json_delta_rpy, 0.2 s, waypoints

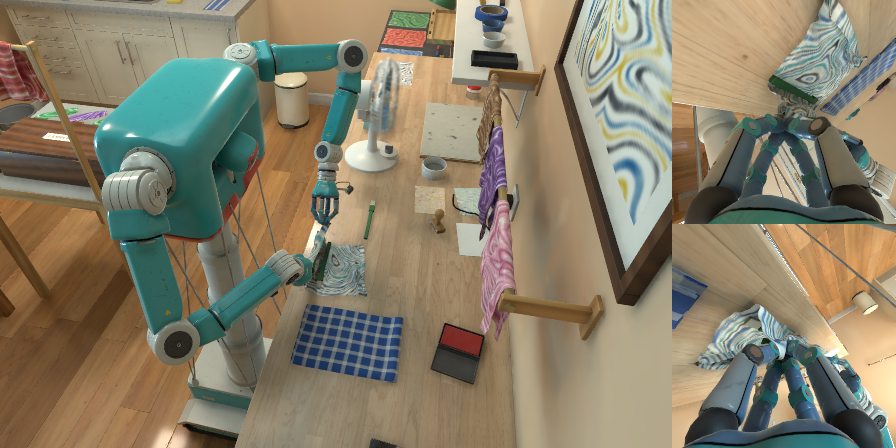R 297 -58 984, 5 65 -76, -13 76 64, 0, tips 0 -8 125, 6 0 126, 0 4 127, -6 0 128. L 298 144 989, 6 -65 -76, 99 -2 10, 0, tips 0 8 122, 7 0 121, 0 -5 120, -6 0 121. Base. Camera 582 -909 2011, -16 71 -69, 98 22 -1

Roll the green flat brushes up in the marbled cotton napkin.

{"right": {"position": {"x": -6.8, "y": -1.3, "z": -4.6}, "rotation": {"roll": -4.1, "pitch": -4.9, "yaw": 1.7}, "thumb": {"thumb_x": 0.0, "thumb_y": 16.6, "thumb_z": -9.6}, "index": {"index_x": -22.0, "index_y": 0.0, "index_z": -13.9}, "middle": {"middle_x": 0.0, "middle_y": -24.0, "middle_z": -14.5}, "ring": {"ring_x": 26.8, "ring_y": 0.0, "ring_z": -14.9}}, "left": {"position": {"x": -2.1, "y": 0.6, "z": -1.4}, "rotation": {"roll": 1.9, "pitch": -3.6, "yaw": -1.6}, "thumb": {"thumb_x": 0.0, "thumb_y": -9.0, "thumb_z": -5.3}, "index": {"index_x": -11.7, "index_y": 0.0, "index_z": -6.7}, "middle": {"middle_x": 0.0, "middle_y": 9.6, "middle_z": -5.5}, "ring": {"ring_x": 11.1, "ring_y": 0.0, "ring_z": -6.5}}, "base": {"forward": 0.2, "left": 0.0, "turn_left": 0.0}}
